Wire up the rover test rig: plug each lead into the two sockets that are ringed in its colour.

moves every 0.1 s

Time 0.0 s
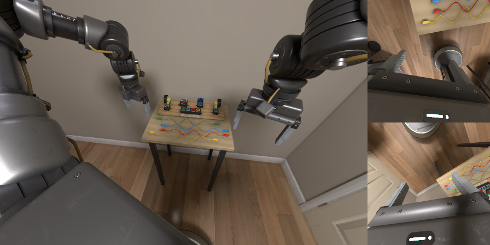C544 R549574316500600500414500551110e571476257 L444595370500600500586500449110e399500334 E530544

hold
B503500503
B511500510
B522500520
B533501530
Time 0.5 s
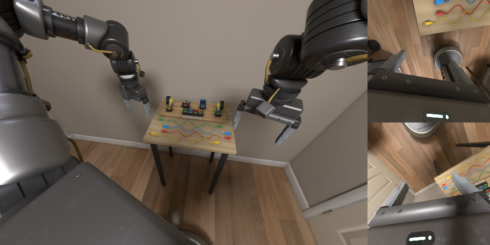C544 R550573316500600501414500551110e571477256 L444595371500600500586500449110e400500335 E530544

R501502505 L500503504 B543501538
B552502545
B559503551
L500500501 B563503556
B567504558
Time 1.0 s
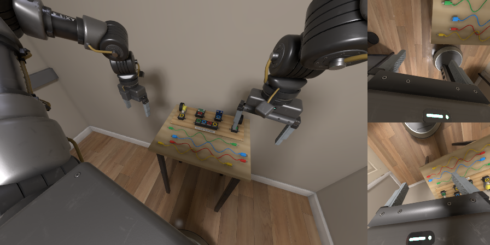C544 R549573316500600500414500551110e570477252 L444595371500600500586500449110e400500333 E530544

B568504559
B567504558
L499500499 B566503556
R499500500 B560503551
B554503547
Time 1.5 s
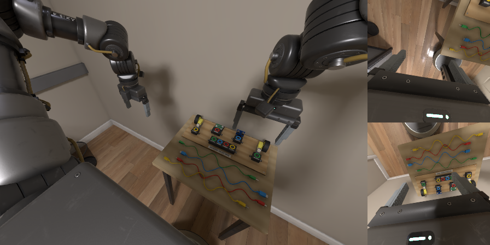C544 R549574316500600500414500551110e570476252 L443595370500600500586500449110e399500333 E530544

B545502540
B537502531
B527501522
L501498498 B515501512
R501499496 L501498498
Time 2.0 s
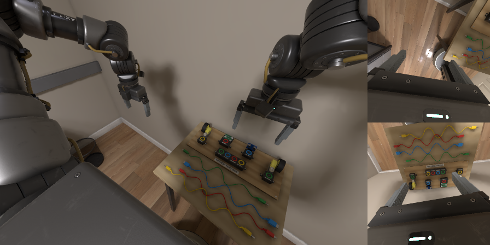C544 R549574316500600500414500551110e570476256 L444596370500600499586500449110e399500333 E530544

hold
hold
R499499499
hold
hold
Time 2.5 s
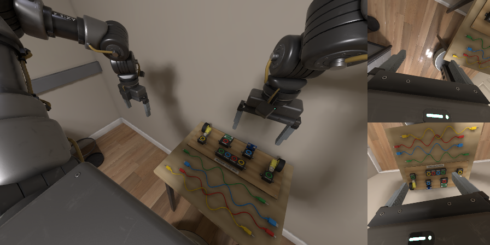C544 R549574316500600500414500551110e571476256 L444595370500600500586500449110e399500334 E530544

hold
hold
B500500500 E499500
E485505
E458514
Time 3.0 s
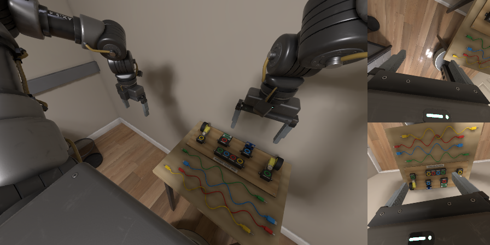C544 R547573317500600500413500549110e570476259 L440595369500600500588500452110e396500332 E529545

E426525
E403532
E400533
E418527
hold
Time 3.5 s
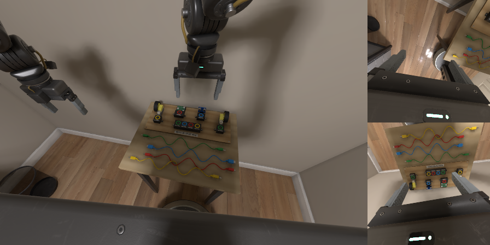C553 R503570333500600500400500505110e549473291 L384592333500600500600500495110e361497280 E503553

hold
hold
hold
hold
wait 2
R493504501500501501460
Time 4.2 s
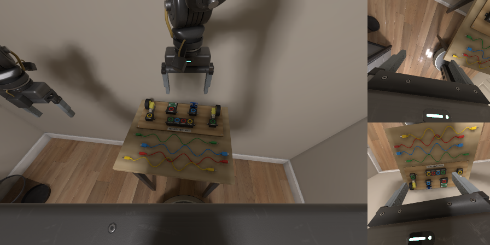C554 R498570334500600500400500500110e547473294 L379592327500600500600500500110e359496274 E500554

R485511502500504502460
R473523503500512507460
R464535504500520512460
R459545505498529517460
R459550505496535520460
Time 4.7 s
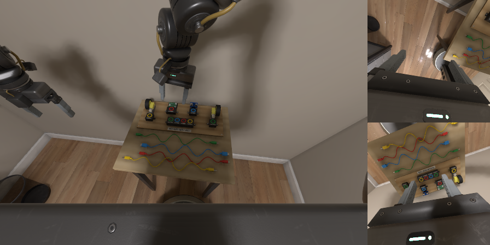C554 R484583335486599501404486526057e546484306 L379592327500600500600500500110e360496274 E500554

R461550505493538523467
R461551504490540526500
R462550505486540527500e521568540
R464550504482539527500e519576535
R464550504479537527500e520586530
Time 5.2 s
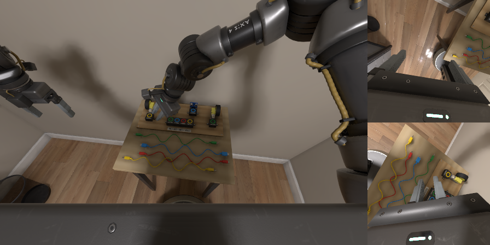C554 R465608338448585505452467581024e553515326 L379592327500600500600500500110e359496274 E500554

R465551504478534527500e518592522
R466552505477530525500
R468552505478525523500
R471546504482518518500
R477541502488512512500
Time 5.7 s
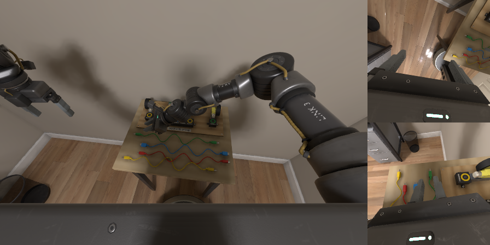C554 R448633340422562508506494600024e557558331 L379591327500600500600500500110e359496273 E500554

R483529501494506507500
R490519500
R496510501
hold
hold
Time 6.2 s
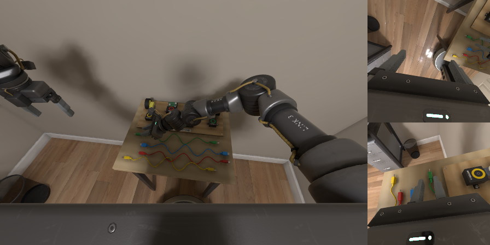C554 R443642341418557509511500599024e555570329 L379591327500600500600500500110e360496273 E500554

hold
hold
R492503502500501500500
R485507503
R479514503500501500500
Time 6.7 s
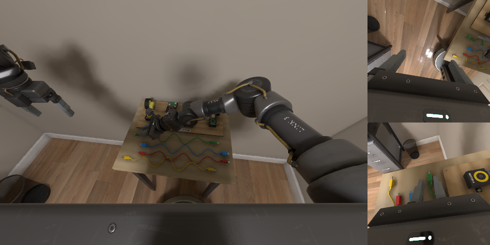C554 R439643341419557510512500599024e551571328 L379591327500600500600500500110e359496273 E500554

R479519504
R484518503500501500500
R491512502
R497506501
hold
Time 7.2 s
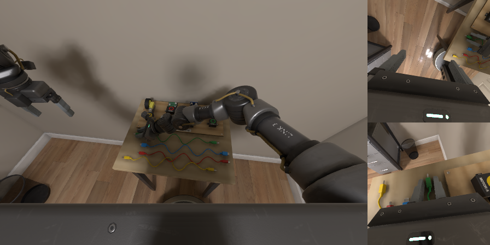C554 R434650343419557511513500599024e544577325 L379591327500600500600500500110e360496273 E500554

hold
R501500500500500500476
hold
hold
R500500500
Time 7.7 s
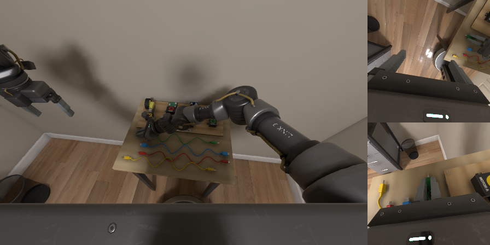C554 R434650343419557511513500599011e544578325 L379591327500600500600500500110e359496273 E500554

hold
hold
R503493500499501500500
R508486501495504500500
R517479504482513500500e519484507
R523476507468523500500e524485507
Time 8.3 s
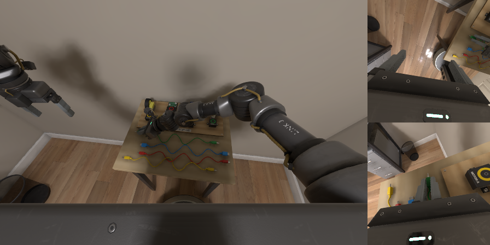C554 R438645344420559511524515596011e548575327 L379592327500600500600500500110e360496273 E500554

R528477510458531499500e529491505
R528482510454535499500e527497503
R527485510453538499500
R526487511454540499500
R526489511455541499500
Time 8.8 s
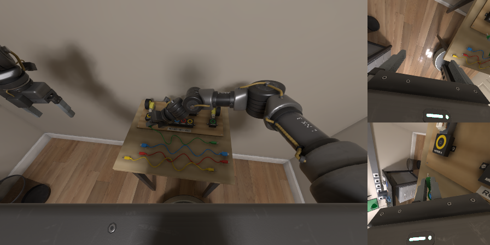C554 R452637349427568510567568528011e561573328 L379592327500600500600500500110e359496274 E500554

R525490511456542499500
R525491510457542499500
R525492511457543499500
R526493512459544498500
R527494513459546498500
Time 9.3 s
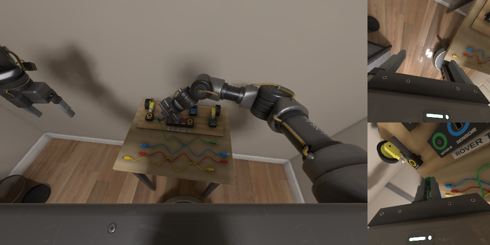C554 R465632354435576508551551431011e567576327 L379592327500600500600500500110e359496274 E500554

R529495514462546498500e508499500
R530497516464545498500
R529503517469540498500
R524510515475533498500
R514514510485520499500
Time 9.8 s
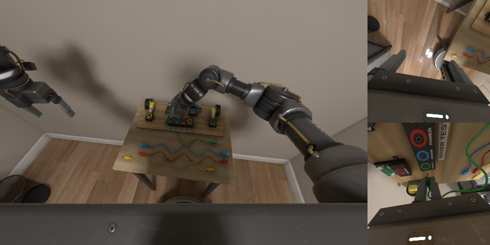C554 R478634362443582507491502400011e570577327 L379592327500600500600500500110e359496274 E500554

R504514505
R499509501499502500500
R499503500
hold
R500500500
hold
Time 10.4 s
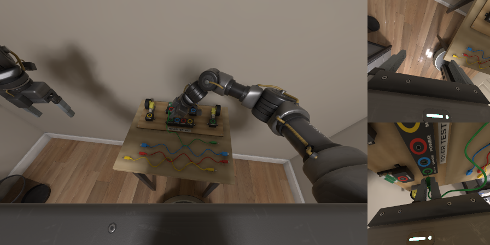C554 R478637363443582507487500401011e570579326 L379592327500600500600500500110e359496274 E500554

hold
hold
hold
R500501500
R500503499
R500505499500499500500
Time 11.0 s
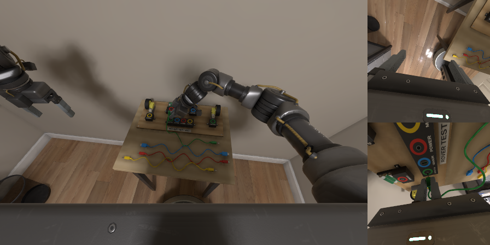C554 R478638362443582507487500401011e570579326 L379592327500600500600500500110e359496274 E500554

R500506499
R500506500
R500506500
R500507500
R500508500
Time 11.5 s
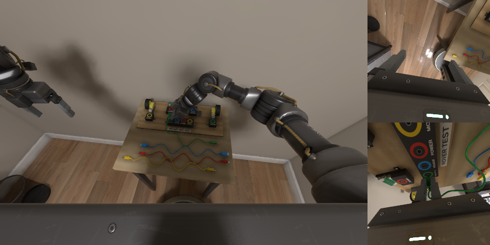C554 R478640363443582507488500401011e569580326 L379592328500600500600500500110e359496274 E500554

R500510500
R500510500
R500511500
R500513500
R500515500
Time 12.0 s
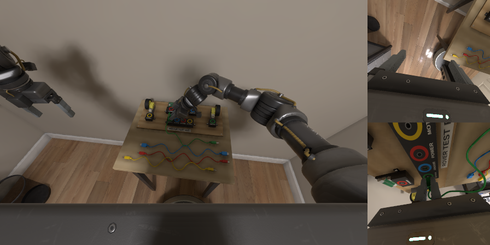C554 R478641363442581507488500401011e569582326 L379592328500600500600500500110e359496274 E500554

R500517500
R500515500
hold
hold
hold
R500507500
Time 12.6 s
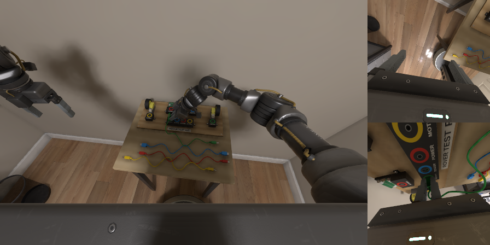C554 R478642363442581507488500401011e569582326 L379592328500600500600500500110e359497275 E500554

R500501500499500498510
R500500500500500498506
hold
R500499499
R501497499
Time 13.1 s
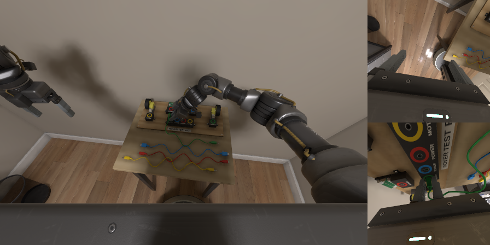C554 R478642363443582507488501401017e569582325 L379591327500600500600500500110e359496274 E500554

R504492499
R510485499
R517470498
R522455495501499500500
R522445492507490501500
